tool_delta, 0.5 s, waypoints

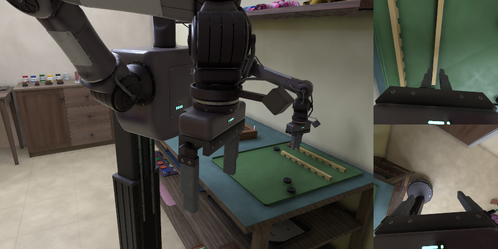R 39 220 349, 0 100 0, -57 0 -82, 110. L 527 530 1164, 0 100 0, -91 0 -41, 18. Base. Camera 608, 0 34 94, 100 0 0

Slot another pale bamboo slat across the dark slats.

R499500500 L502498547501500500500 B500500500
